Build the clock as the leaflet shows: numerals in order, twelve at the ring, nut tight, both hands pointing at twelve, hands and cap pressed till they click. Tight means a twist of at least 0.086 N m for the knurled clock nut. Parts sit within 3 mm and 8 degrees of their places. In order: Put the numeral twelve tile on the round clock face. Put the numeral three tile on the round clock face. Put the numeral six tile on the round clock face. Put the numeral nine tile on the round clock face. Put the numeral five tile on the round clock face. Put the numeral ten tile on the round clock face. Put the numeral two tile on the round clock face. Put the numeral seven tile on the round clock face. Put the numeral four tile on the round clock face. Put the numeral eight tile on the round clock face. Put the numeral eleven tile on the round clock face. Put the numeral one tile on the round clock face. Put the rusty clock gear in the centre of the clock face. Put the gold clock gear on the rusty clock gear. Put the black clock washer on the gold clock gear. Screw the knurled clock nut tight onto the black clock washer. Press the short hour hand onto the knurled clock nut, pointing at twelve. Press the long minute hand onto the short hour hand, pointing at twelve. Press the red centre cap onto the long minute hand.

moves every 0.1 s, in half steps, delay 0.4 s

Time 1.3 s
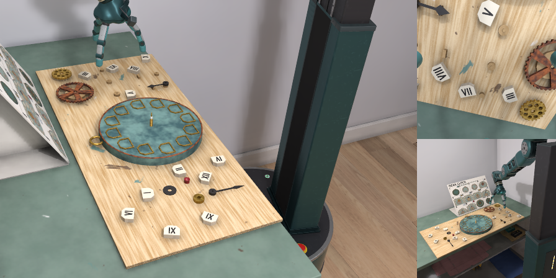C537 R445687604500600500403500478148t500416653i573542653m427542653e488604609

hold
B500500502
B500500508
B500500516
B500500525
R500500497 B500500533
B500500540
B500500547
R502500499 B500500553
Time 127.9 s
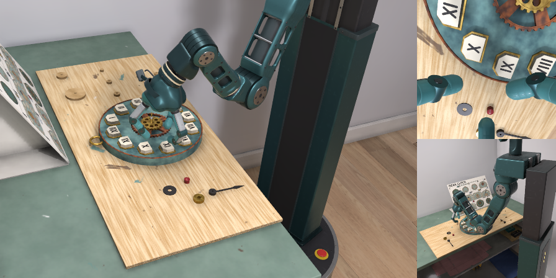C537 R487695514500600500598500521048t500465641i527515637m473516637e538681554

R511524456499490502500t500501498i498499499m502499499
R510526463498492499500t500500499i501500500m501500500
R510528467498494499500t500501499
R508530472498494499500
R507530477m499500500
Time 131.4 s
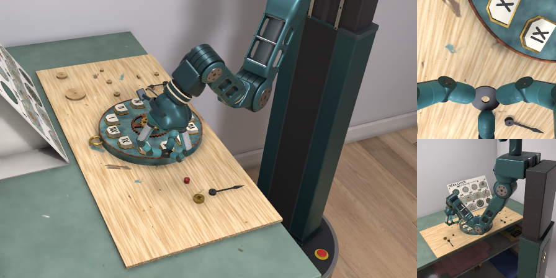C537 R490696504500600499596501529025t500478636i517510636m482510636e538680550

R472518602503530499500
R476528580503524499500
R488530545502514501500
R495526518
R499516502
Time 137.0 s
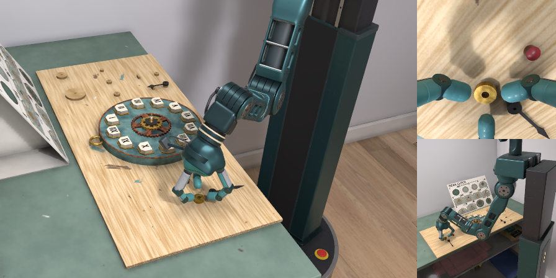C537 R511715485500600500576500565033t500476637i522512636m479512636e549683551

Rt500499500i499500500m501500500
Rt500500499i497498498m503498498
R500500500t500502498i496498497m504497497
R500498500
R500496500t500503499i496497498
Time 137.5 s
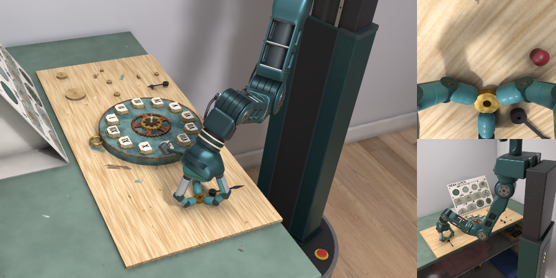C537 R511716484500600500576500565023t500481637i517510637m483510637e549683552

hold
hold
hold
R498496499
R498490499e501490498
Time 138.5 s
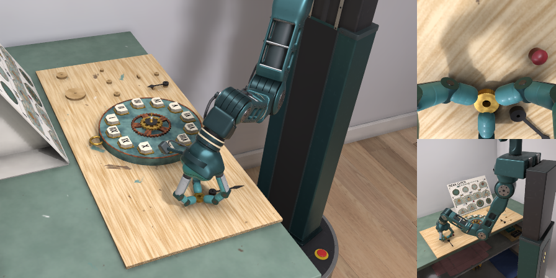C537 R510715484500600500576500565021t500481636i517510636m484509636e549683551

R500450500e499458497
R500460500e500458500
R500462500e502458501
R500458500e500456500
R500456500e500456500
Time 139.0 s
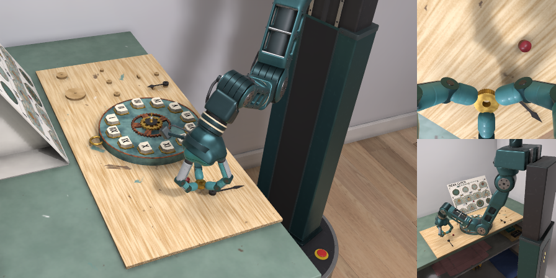C537 R511702484500600500576500565021t500481636i517510636m484509636e549670551

R500454500e500456500
R500458500e500458500
R500458500e500458500
R500460500e502458501
R500456500e500456500
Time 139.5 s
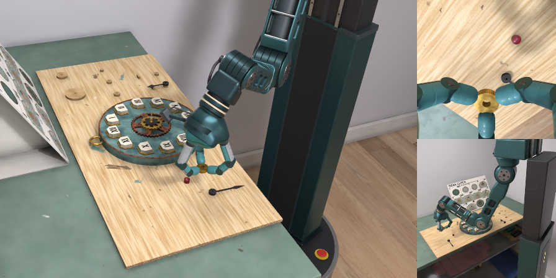C537 R511692484500600500576500565021t500481636i517510636m484509636e549661551

R500458500e500456500
R500454500i496497498m504497498e500456500
R500456500e500456500
R500456500e500456500
R500456500e500456500
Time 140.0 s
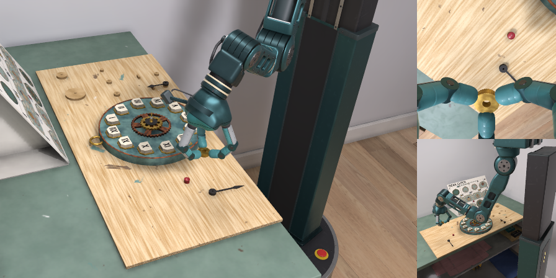C537 R511681484500600500576500565021t500481636i517510636m484509636e549650551

R499456502e500458500
R500460500e502458501
R500466500e503458504
R500476500i497497497m504496497e503466504
R500488500i497497497m504496497e503482504
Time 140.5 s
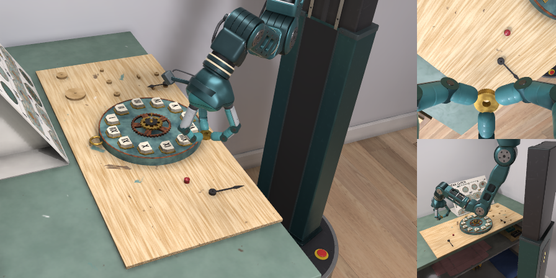C537 R511668484500600500576500565021t500481636i517510636m484509636e549636551

R500496500i497497497m504496497
R500498500i497497498m503496497
Ri497497498m503497497
Rt500503498i497497499m503497498
Ri497497498m503497498
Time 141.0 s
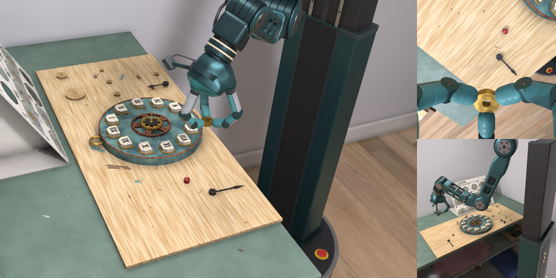C537 R511662484500600500576500565021t500481636i517510636m484509636e549629551

R496502507i497497498m503497498
R491506518500504500500i496496498m503497498
R480516539500510500500i496496498m503497498
R466526561499516502500i497496498m503497498
R455538583502520501500i497497497m503497498
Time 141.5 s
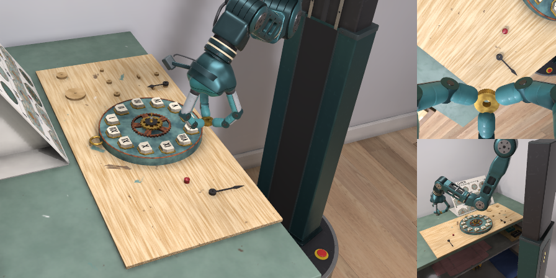C537 R511662484500600500576500565021t500481636i517510636m484509636e549630551

R448544597502524501500i497496497m503497498
R447548603500528500500i497496497m503497498
R446552605500530500500i497497498m503496498
R444552604500532500500i497497498m503496498
R444554604502532501500i497497498m503496498
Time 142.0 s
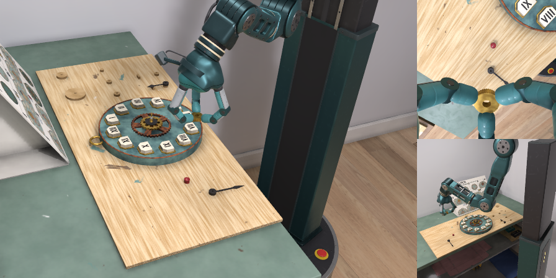C537 R503669499500600500584500555021t500481636i517510636m484509636e551633563

R446554600501532503500i497497498m503496498
R446558600501532503500i497497498m503496498
R451556590502530501500i497497498m503496498
R460552576502526501500i497497498m503496498
R474542550501516503500i497497499m503496498
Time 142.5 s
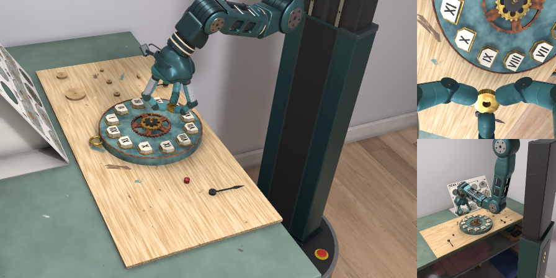C537 R490681524501600500595499532021t500481636i517510636m484509636e554636573

R487532525501508503500i497497498m503496497
R496518507i497496498m503496498
Ri497496498m503496498
Ri497496498m503496498
Ri497496498m503496498
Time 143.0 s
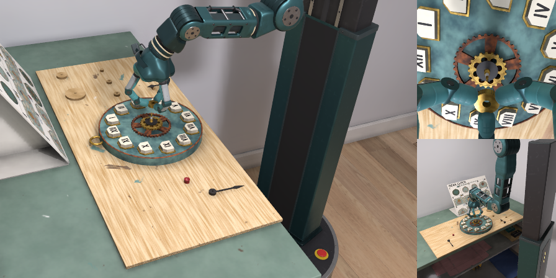C537 R479695545500600500600500509021t500481636i517510636m484509636e554636577

Ri497496498m503496498
R499502497i497496498m503496498
R501508498i497496498m503496498
R501514498i497496498m503496498
R500520500i497496498m503496498
R500522500i497496498m503496498
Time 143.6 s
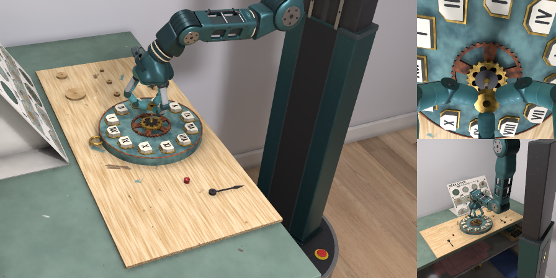C537 R478697546499600500600501508021t500481636i517510636m484509636e554636577

R500522500i497496498m503496498
R500522500i497496498m503496498
R500522500i497496498m503496498
R500520500i497496498m503496498
R500516500i497496498m503496498
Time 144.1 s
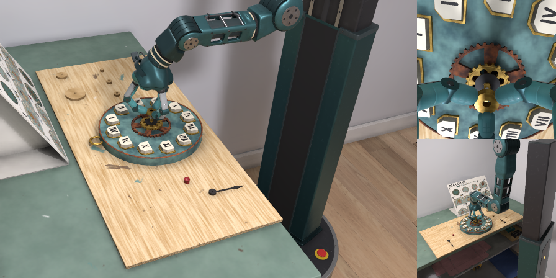C537 R478702545500600500600500508021t500481636i517510636m484509636e554636577

Ri497496498m503496498
R500504500i497496498m503496498
Ri497496498m503496498
Ri497496498m503496498
Ri497496498m503496498
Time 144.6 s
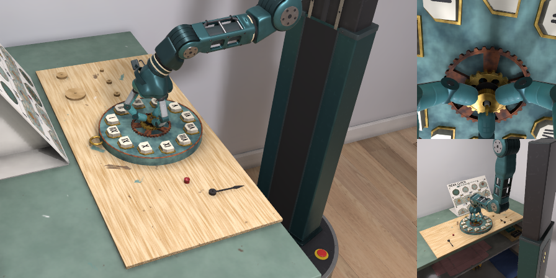C537 R478707546500600500600500508021t500481636i517510636m484509636e553636577

R500502500499524497500t500505498i493494495m507494495
R500502500499564497500t500508496i489491492m511491492
R501502498501594498500t500508495i489491491m511491491
R501502498502606501500i489491492m511491492
R501502498500610500500i489491492m511491492
R499502497500612500500i489491492m511491492
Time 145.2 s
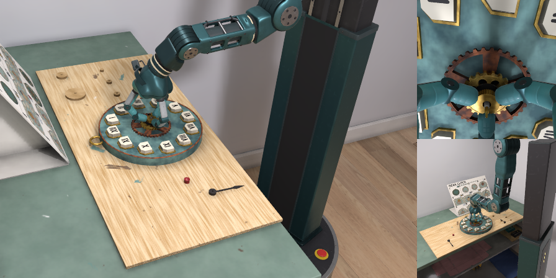C537 R478707546500600499600500496020t500481636i516509636m484509636e551635575

R498502499501614498500i489491492m511491492
R498502499501616498500i489491492m511491492
R501500498501614498500i489491492m511491492
R501500498499614497500i489491492m510491492
R500500500499614497500i489491492m510491492
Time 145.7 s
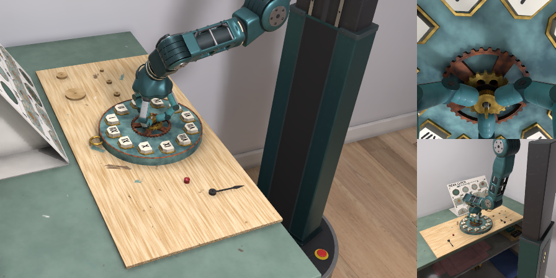C537 R478707546499600499562500421020t500482635i516509635m485509635e542633568

R500500500499614497500t500508496i490491492m510491492
R501500498499614497500i490491492m510491492
R501500498499614497500i490491492m510491492
R500500500498614499500i490491492m511491492
R500500500498614499500i490491492m511491492
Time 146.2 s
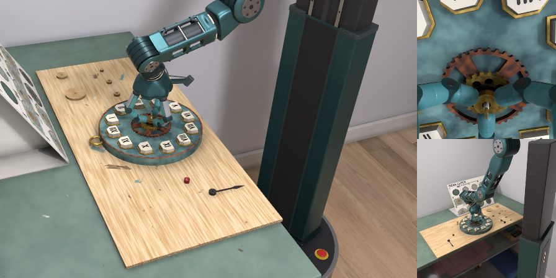C537 R478707546499600500455499411019t500482635i516509635m485509635e522622560

R500500500498614499500i490491492m510491492
R498500499498612499500i490491492m510491492
R498500499500614500500i490491492m510491492
R498500499500614500500i490491492m510491492
R500500500499614502500i490491492m510491492
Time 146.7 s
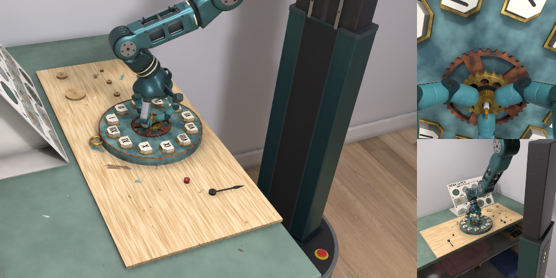C537 R478707546500600500400500493019t500482635i516509635m485509635e517621566

R500500500499612502500i490491492m510491492
R500500500499612502500i490491492m510491492
R500500500497614501500i490491492m510491492
R500500500497614501500i490491492m510491492
R500500500499612502500i490491492m510491492
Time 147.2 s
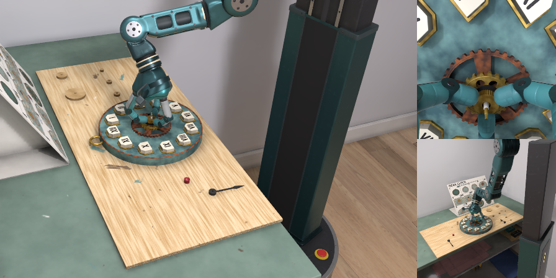C537 R478707546500600501434500575019t500482635i516509635m485509635e527628573

R501500498500608500500i490491492m510491492
R500500500500602500500i490491492m510491492
R500500500500592500500i490491492m510491492
R499498497499562502500i490491492m510491492
R498498499499526502500i490491492m510491492
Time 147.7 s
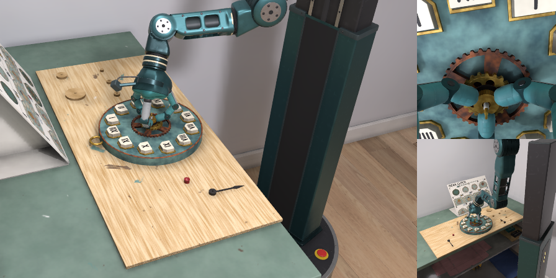C537 R478707546500600500530500595019t500482635i516509635m485509635e546635578

Ri490490492m510491492
Ri490490492m510491492
Rt500507496i491492493m509492493
R498498499501500498500t500503499i496496498m504496498
Rt500499500i500500501m500500501
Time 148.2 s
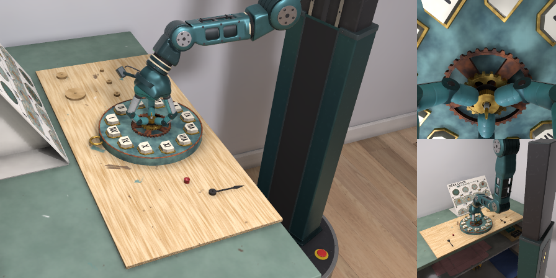C537 R478707546500600499582501558019t500482635i516509635m485509636e553636578

R500498500i501500500m499500500
R500500500500498500500t500498500i501501499m499500499
R500502500501470498500t500498500i501501499m499501499
R500500500501434498500t500496500i503502499m498501499
R500500500500410500500m497502499
R500500500500398500500
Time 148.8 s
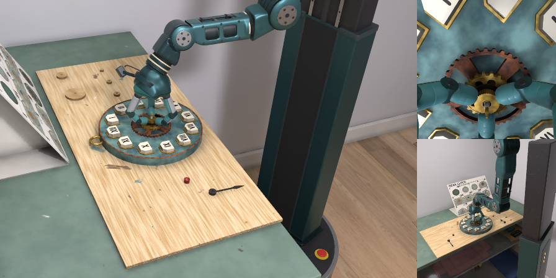C537 R478707546500600500582500558023t500480636i517510637m483510637e553636578

R500500500500392500500m498501500
R498498499498388499500i501500501
R498500499498388499500m500500501
R498500499500390500500m500500501
R499500502501390498500
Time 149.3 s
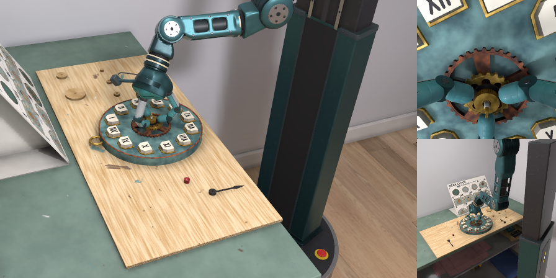C537 R478707546500600501527499596031t500476636i520512635m480512635e544634578

R500500500501388498500
R500500500501390498500
R500500500503390499500
R500498500502390501500
R501498498500388500500
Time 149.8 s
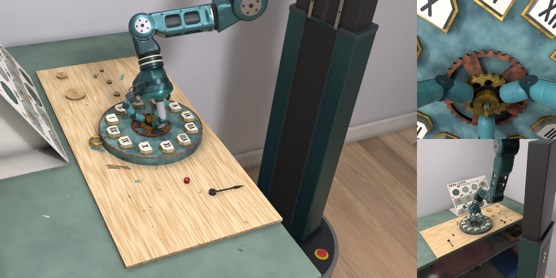C537 R478707546499600500434500575032t500476636i521512636m479512636e526627573

R501500498501388498500
R500500500502390501500
R500500500502390501500
R501500498502390501500
R501500498502390501500
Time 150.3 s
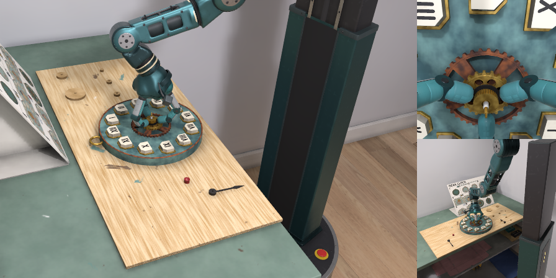C537 R478707546500600499401500484032t500476636i521512636m479512636e516619563

R503500499502390501500
R500500500500390500500
R500500500500390500500
R502500501499390502500
R503500499499390502500
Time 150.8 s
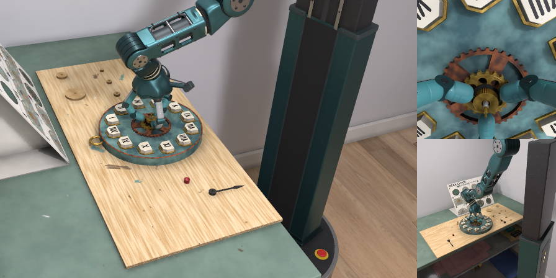C537 R478707545500600500451500413032t500476636i521512636m479512636e522622559

R502500501499390502500
R502500501501388503500
R502500501499390502500
R500502500499390502500
R498500499499410502500
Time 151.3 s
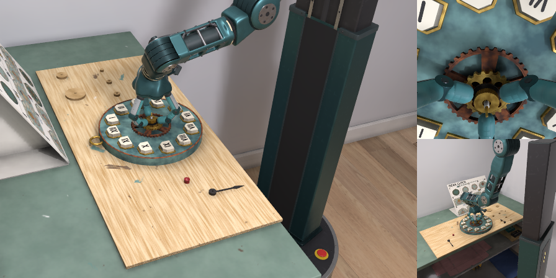C537 R478707545501600499546499411032t500476636i521512636m479512636e538631565

R498500499499452502500
R500500500497486501500
hold
hold
Rt500505500i496498500m504498500
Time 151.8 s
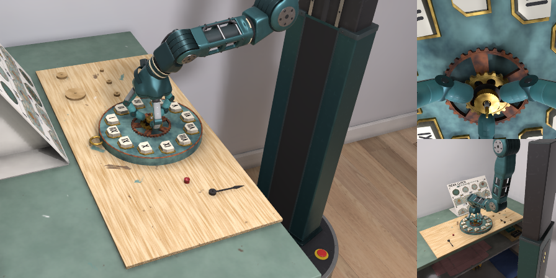C537 R478707546500600501599500486032t500476636i521512636m479512636e551635575

R500502500
Ri496498500m504498500
R500502500500506500500t500500501i496498500m504498500
R501502498501542498500t500499500i499500499m501500499
R501502498501580498500t500502498i495497496m505497496
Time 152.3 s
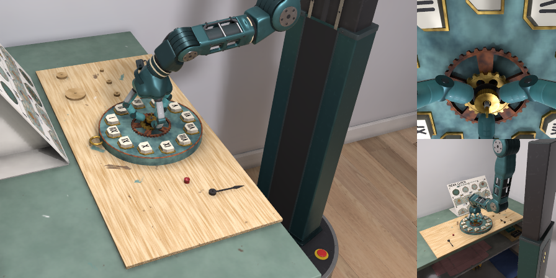C537 R478707546500600500600500492027t500479636i519511636m481511636e552636576

R498500499500604500500t500507495i491495493m509495493
R498500499500610500500t500509494i488493492m512493492
R498498499500610500500t500508495
R498498499500612500500m510494493
R498498499501612498500t500507496
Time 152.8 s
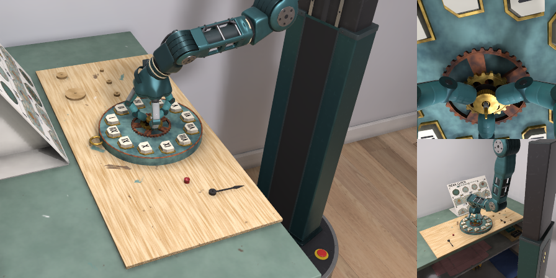C537 R478707546500600500590499456022t500480636i516509635m484509635e547634571

R498498499501612498500m510494493
R498498499501610498500i490494494
R500498500499610497500
R500498500499610497500
R500498500499612497500
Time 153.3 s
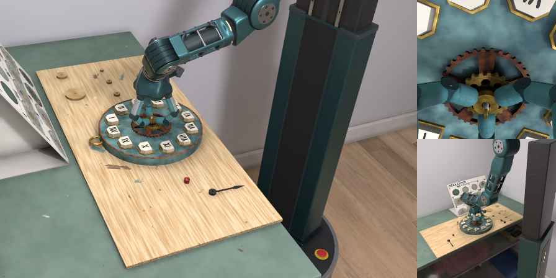C537 R478707545499600499511500401020t500481635i516509635m485509635e531627561

R500496500498612499500
R500496500498612499500
R500498500498610499500
R500498500500610500500
R500498500500610500500
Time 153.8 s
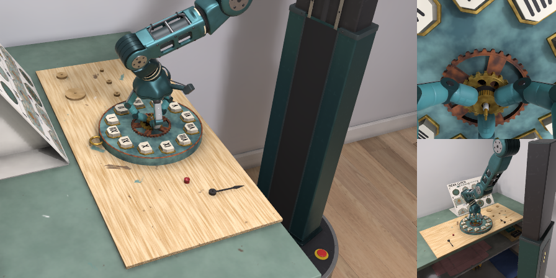C537 R478707546500600500430500429020t500481635i516509635m485509635e518620559

R500498500498610499500
R500498500498608499500t500508495i491493493m510493493
R500498500500610500500i491493493m510493493
R501498498499610502500i491493493m510493493
R501498498499612502500i491493493m510493493
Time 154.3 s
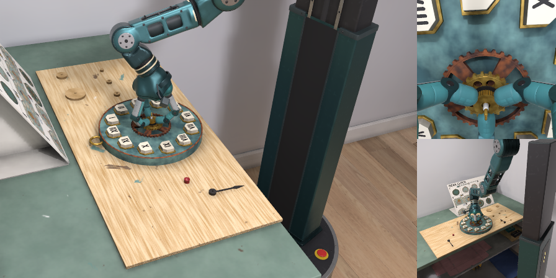C537 R478707546500600501402500522020t500481635i516509635m484509635e518622568

R501498498500610500500i491493493m510492492
R501498498500610500500i491493493m510492492
R501498498499610502500i491493493m510492492
R501498498499608502500i491493493m510492492
R501496498499602502500i491493493m510492493
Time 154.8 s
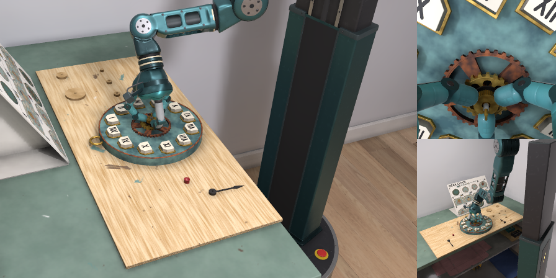C537 R478707546500600500465500594020t500481635i516509635m484509635e534631576

R500498500502594501500i491493493m510492493
R498496499502574501500i491493493m510492493
R499496497501538503500i491493493m510492492
Ri491492493m510492492
Ri490492493m510492493
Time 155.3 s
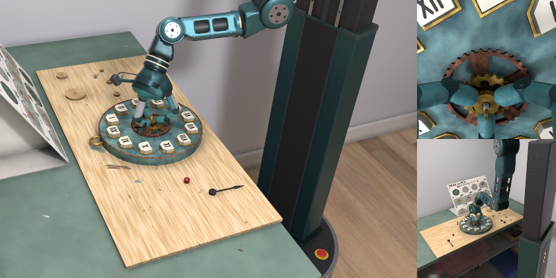C537 R478707546501600500558500581020t500481635i516509635m485509635e550635578

Ri490492493m509492493
Rt500504497i494495496m506495496
Rt500501500i499499500m501499500
R500494500t500499500i501500500m499500500
R500496500t500498499i501500499m499501499
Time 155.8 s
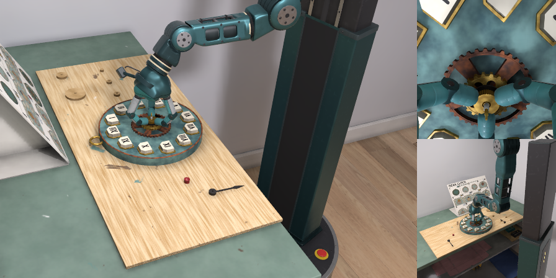C537 R478707546500600500582500558020t500482635i516509635m485509636e553636578

R500500500501482498500t500498500i501501499m499501499
R502502501501448498500t500497500i502501499m498501499
R501502503501420498500t500497500i502501499m498501500
R499502502500402500500m498501500
R497500501500394500500t500499500i501501500m498501500
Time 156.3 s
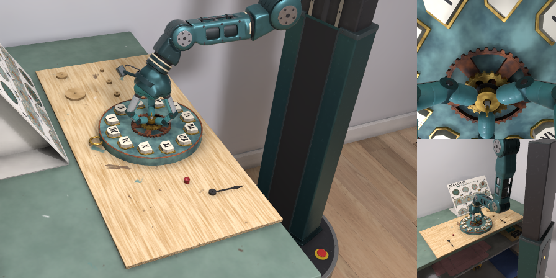C537 R478707545499600500579501561024t500479635i518511636m483510636e553636578

R498500499500390500500t500499501i501501501
R500500500500388500500m499501501
R500500500501388498500
R499500502501388498500
R499500502501390498500
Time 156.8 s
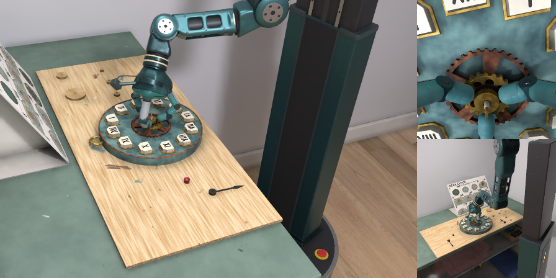C537 R478707545500600500516500599030t500477635i520512635m480511636e545634578

R500500500501390498500
R500498500501390498500
R500498500503390499500
R500500500502390501500
R501500498500388500500
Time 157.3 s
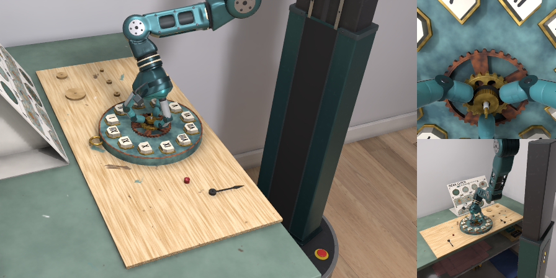C537 R478707546499600499419500559031t500476636i521512636m479512637e524626572

R501498498501390498500
R501498498502390501500
R501500498502390501500
R503500499502388501500
R500500500500388500500
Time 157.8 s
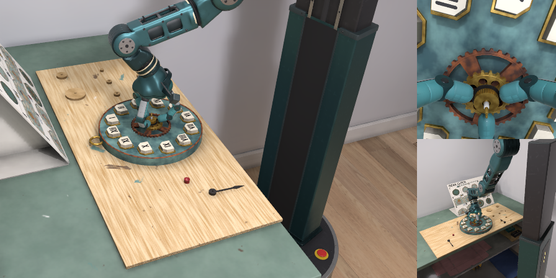C537 R478707546500600499407500464031t500476636i521512636m479512637e516619562

R500500500500390500500
R501500498502390501500
R503500499501390503500
R502502501499390502500
R502502501499390502500
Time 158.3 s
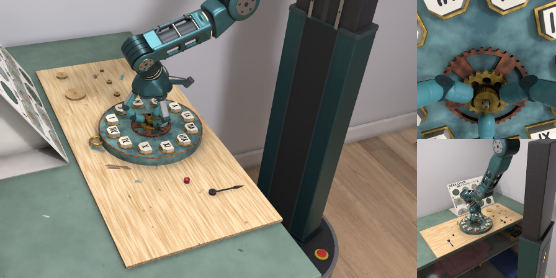C537 R478707545501600499481499402031t500476636i521512636m479512637e527625560

R502500501499390502500
R502500501499390502500
R500500500499390502500
R500500500499398502500
R500500500499434502500
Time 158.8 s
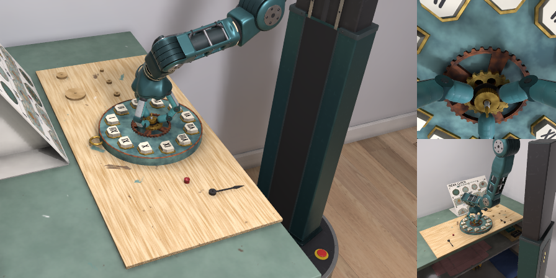C537 R478707545501600500565500424031t500476636i521512636m479512637e540632567

hold
hold
hold
hold
hold
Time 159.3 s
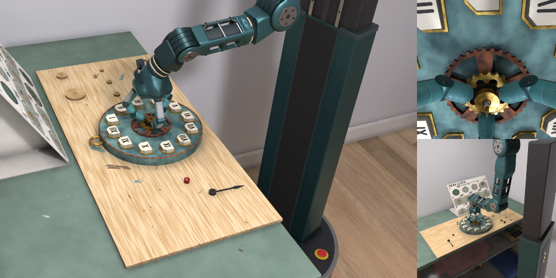C537 R478707546500600501600500492031t500476636i521512636m479512637e552636575

hold
R502500501
hold
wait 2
R501502498t500505500i496498500m505497500
hold
